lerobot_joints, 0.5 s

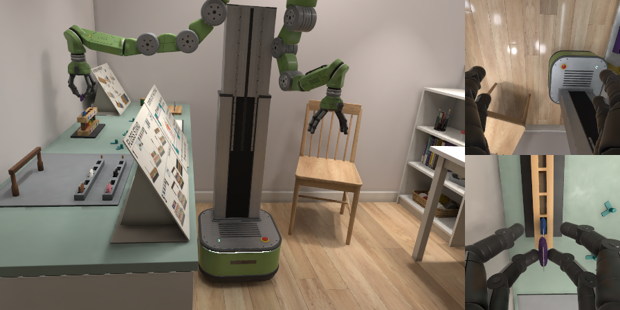R joints 90 42 29 29 130 123 -45, 56 -789 201, -14 0 -99, -2 100 0, 40, tips 18 -28 147, 18 28 147, -18 12 148, -18 -11 147. L joints 20 -36 55 94 60 -148 130, 358 294 135, -1 0 -100, 0 -100 0, 126, tips 18 74 147, 18 -74 147, -18 -74 147, -18 74 147. Torso joints 800. Base. Camera 1738 -319 502, -93 14 -33, 13 99 6
{"right_j1.pos": 90.3, "right_j2.pos": 41.5, "right_j3.pos": 29.1, "right_j4.pos": 28.6, "right_j5.pos": 130.3, "right_j6.pos": 122.5, "right_j7.pos": -44.8, "right_grip.pos": 32, "right_thumb_x.pos": 18.4, "right_thumb_y.pos": -28.3, "right_thumb_z.pos": 146.7, "right_index_x.pos": 18.4, "right_index_y.pos": 28.2, "right_index_z.pos": 146.5, "right_middle_x.pos": -18.4, "right_middle_y.pos": 12.3, "right_middle_z.pos": 147.6, "right_ring_x.pos": -18.4, "right_ring_y.pos": -11.2, "right_ring_z.pos": 146.9, "left_j1.pos": 20.0, "left_j2.pos": -36.2, "left_j3.pos": 55.5, "left_j4.pos": 93.7, "left_j5.pos": 60.5, "left_j6.pos": -148.4, "left_j7.pos": 130.4, "left_grip.pos": 100, "left_thumb_x.pos": 18.4, "left_thumb_y.pos": 74.0, "left_thumb_z.pos": 146.6, "left_index_x.pos": 18.4, "left_index_y.pos": -74.1, "left_index_z.pos": 146.5, "left_middle_x.pos": -18.4, "left_middle_y.pos": -74.1, "left_middle_z.pos": 146.5, "left_ring_x.pos": -18.4, "left_ring_y.pos": 74.1, "left_ring_z.pos": 146.5, "t1.pos": 800.4, "forward.pos": 0.0, "left.pos": 0.0, "turn_left.pos": 0.0}

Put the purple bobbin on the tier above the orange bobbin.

{"right_j1.pos": 89.3, "right_j2.pos": 41.5, "right_j3.pos": 29.0, "right_j4.pos": 28.7, "right_j5.pos": 129.8, "right_j6.pos": 122.6, "right_j7.pos": -43.9, "right_grip.pos": 32, "right_thumb_x.pos": 18.4, "right_thumb_y.pos": -28.9, "right_thumb_z.pos": 146.7, "right_index_x.pos": 18.4, "right_index_y.pos": 28.0, "right_index_z.pos": 146.5, "right_middle_x.pos": -18.4, "right_middle_y.pos": -1.6, "right_middle_z.pos": 141.9, "right_ring_x.pos": -18.4, "right_ring_y.pos": 3.3, "right_ring_z.pos": 140.9, "left_j1.pos": 19.4, "left_j2.pos": -34.3, "left_j3.pos": 55.2, "left_j4.pos": 91.6, "left_j5.pos": 60.2, "left_j6.pos": -148.2, "left_j7.pos": 130.9, "left_grip.pos": 100, "left_thumb_x.pos": 18.4, "left_thumb_y.pos": 74.0, "left_thumb_z.pos": 146.6, "left_index_x.pos": 18.4, "left_index_y.pos": -74.1, "left_index_z.pos": 146.5, "left_middle_x.pos": -18.4, "left_middle_y.pos": -74.1, "left_middle_z.pos": 146.5, "left_ring_x.pos": -18.4, "left_ring_y.pos": 74.1, "left_ring_z.pos": 146.5, "t1.pos": 800.4, "forward.pos": -48.9, "left.pos": 0.0, "turn_left.pos": -0.1}
